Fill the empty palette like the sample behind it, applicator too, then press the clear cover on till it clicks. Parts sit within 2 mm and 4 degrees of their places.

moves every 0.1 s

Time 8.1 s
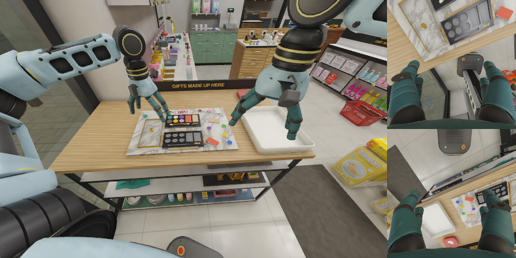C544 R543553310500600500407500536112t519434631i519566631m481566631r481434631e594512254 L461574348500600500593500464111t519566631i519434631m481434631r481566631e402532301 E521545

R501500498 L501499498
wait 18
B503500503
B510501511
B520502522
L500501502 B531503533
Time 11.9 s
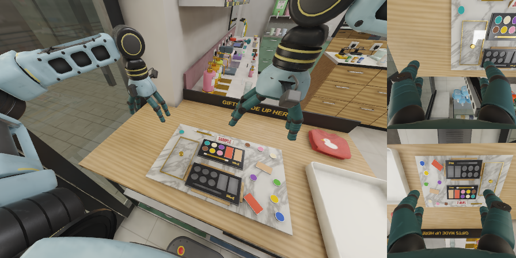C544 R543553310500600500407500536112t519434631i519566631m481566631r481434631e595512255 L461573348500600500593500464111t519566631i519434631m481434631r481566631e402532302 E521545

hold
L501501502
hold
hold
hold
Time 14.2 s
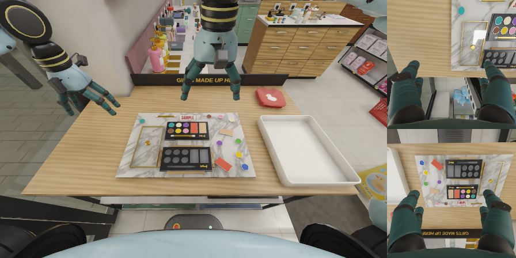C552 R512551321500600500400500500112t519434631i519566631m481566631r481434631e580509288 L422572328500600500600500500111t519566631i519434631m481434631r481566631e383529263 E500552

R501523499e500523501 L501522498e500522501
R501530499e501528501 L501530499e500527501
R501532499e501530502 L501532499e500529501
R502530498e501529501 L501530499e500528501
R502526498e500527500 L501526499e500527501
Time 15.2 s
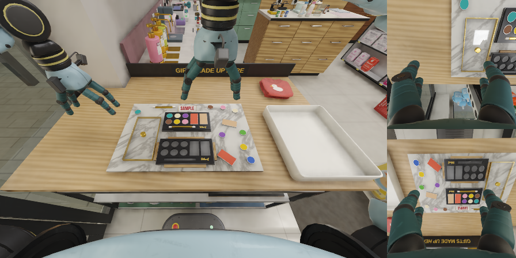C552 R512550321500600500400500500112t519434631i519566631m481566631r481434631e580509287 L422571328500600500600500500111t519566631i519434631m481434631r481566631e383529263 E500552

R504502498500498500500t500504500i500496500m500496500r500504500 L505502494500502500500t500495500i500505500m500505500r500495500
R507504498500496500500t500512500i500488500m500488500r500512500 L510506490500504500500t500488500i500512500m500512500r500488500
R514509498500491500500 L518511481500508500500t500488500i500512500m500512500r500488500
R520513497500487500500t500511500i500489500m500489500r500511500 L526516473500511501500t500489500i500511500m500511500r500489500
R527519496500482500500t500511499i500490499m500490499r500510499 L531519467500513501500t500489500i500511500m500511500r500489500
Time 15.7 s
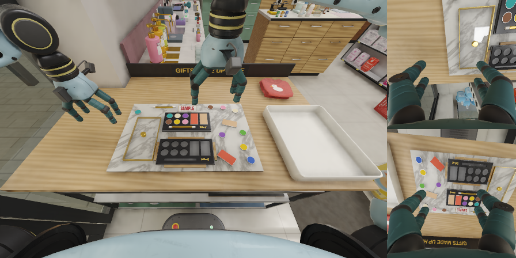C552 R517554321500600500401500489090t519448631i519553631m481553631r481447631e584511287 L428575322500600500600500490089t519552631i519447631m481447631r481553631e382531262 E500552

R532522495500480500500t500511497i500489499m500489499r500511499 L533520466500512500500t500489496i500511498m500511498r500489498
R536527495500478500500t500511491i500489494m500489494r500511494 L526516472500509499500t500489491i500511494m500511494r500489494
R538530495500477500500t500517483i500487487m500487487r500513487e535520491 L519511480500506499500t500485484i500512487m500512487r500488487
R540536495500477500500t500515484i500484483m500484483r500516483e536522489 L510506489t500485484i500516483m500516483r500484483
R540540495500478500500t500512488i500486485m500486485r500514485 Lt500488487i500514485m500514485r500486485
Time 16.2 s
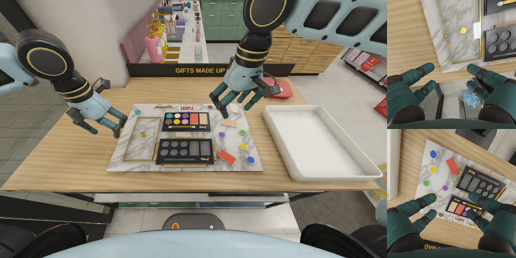C552 R532566319500600500409500458047t519470615i519534619m481534619r481466619e598519285 L436581313500600500598500480047t519530615i519466619m481466619r481534619e381533260 E500552

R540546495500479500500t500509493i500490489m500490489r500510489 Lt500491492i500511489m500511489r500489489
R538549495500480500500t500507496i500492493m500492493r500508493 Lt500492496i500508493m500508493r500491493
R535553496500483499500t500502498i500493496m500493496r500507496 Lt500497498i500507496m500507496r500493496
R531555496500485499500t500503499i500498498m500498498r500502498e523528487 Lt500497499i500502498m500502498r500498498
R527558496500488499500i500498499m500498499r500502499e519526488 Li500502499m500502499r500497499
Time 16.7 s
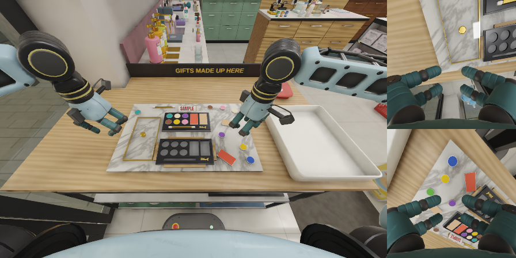C552 R547588318500600500424500436030t519478610i519523610m481523610r481477610e611532279 L436581313500600500598500480029t519522609i519477610m481477610r481523610e381533260 E500552

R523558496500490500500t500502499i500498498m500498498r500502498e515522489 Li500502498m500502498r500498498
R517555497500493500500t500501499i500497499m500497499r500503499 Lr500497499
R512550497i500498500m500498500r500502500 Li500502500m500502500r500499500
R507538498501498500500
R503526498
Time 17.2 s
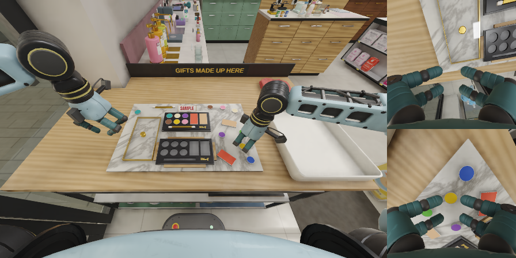C552 R553609317500600500429499429026t519479609i519521609m481521609r481479609e616541276 L436581313500600500598500480026t519521609i519479609m481479609r481521609e381533260 E500552

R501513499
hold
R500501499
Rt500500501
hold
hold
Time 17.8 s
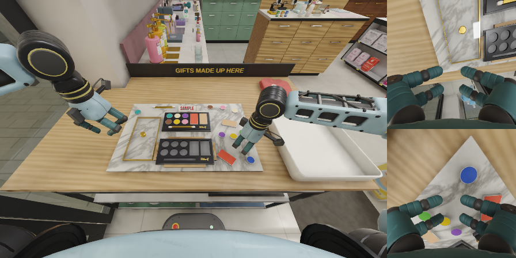C552 R553612317499600500429500429026t519479609i519521609m481521609r481479609e616542276 L436581313500600500598500480026t519521609i519479609m481479609r481521609e381533260 E500552

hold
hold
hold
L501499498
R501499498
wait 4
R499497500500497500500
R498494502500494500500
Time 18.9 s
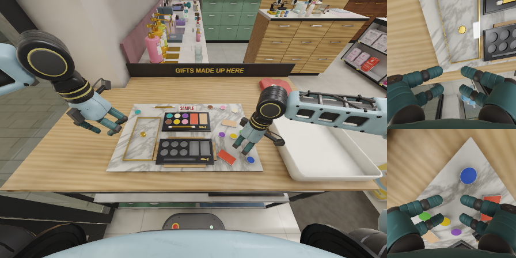C552 R553612317499600500430500429026t519479609i519521609m481521609r481479609e616542276 L437581313500600500598500480026t519521609i519479609m481479609r481521609e381533260 E500552

R497494505500487500500
R495496508500480500500
R494499511500473500500
R492500514500468500500e488497514
R492501515500465500500
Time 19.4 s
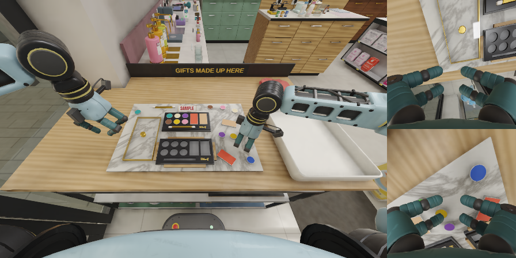C552 R551610321500600500454499411026t519479609i519521609m481521609r481479609e614542279 L437581313500600500598500480026t519521609i519479609m481479609r481521609e381533260 E500552

R492502515500464500500
R492503515501464500500
R492503514501465500500
R492504513501467500500
R493504512500471500500e490500510
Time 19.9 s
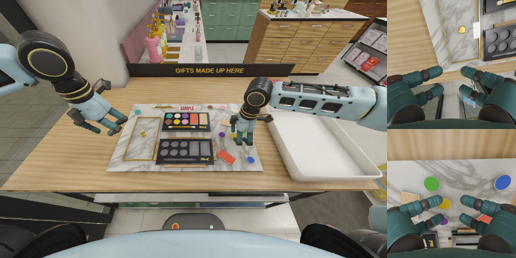C552 R547612327500600499504499400026t519479609i519521609m481521609r481479609e609542284 L437581312500600500598500480026t519521609i519479609m481479609r481521609e381533260 E500552

R495504509500478500500
R497504506501485500500
hold
hold
R500500499500499501500
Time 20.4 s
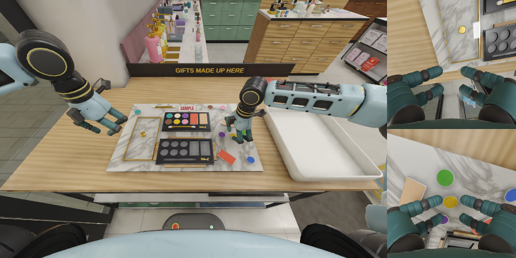C552 R546613330500600500525500403026t519479609i519521609m481521609r481479609e607542287 L437581312500600500598500480026t519521609i519479609m481479609r481521609e381533260 E500552

hold
hold
hold
R501500499
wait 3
R499505499500499499500t500505500i500495500m500495500r500505500
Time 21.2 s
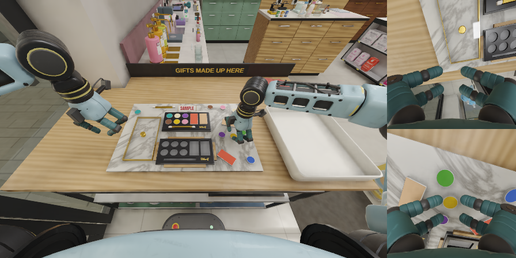C552 R546613330499600500526500403026t519479609i519521609m481521609r481479609e607542286 L437581312500600500598500480026t519521609i519479609m481479609r481521609e381533260 E500552

R499509500500497499500
R499513500t500505500i500495500m500495500r500505500
R500512500501498500500t500505500i500495500m500495500r500505500
R500509500501499500500t500505500i500495500m500495500r500505500
R500505499t500505500i500495500m500495500r500505500
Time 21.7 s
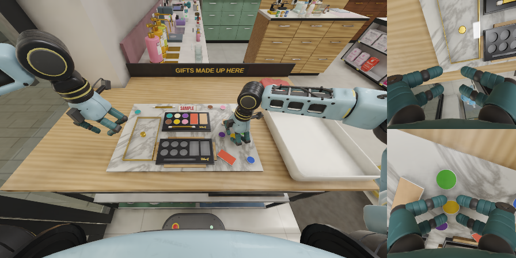C552 R546618330500600500529500404011t519487610i519514609m481514609r481486609e606544287 L437581312500600500598500480026t519521609i519479609m481479609r481521609e381533260 E500552

Rt500505500i500495500m500495500r500505500
Rt500505500i500495500m500495500r500505500
Rt500505500i500495500m500495500r500505500
Rt500505500i500495500m500500499r500505500
Rt500501499i500499499m500499499r500501499
